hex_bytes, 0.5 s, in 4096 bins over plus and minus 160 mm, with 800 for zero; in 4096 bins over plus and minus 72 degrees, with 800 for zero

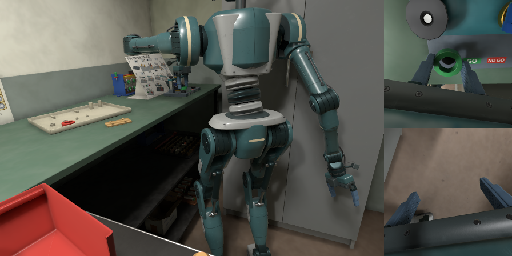R 662 687 856, 26 94 -23, 23 -29 -93, 110. L -65 216 1335, -1 100 0, 63 1 78, 48. Base. Camera 1181, -2 34 94, 100 5 0

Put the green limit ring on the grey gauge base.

8008008008008008000007F28178567FE7F68009D8800800800
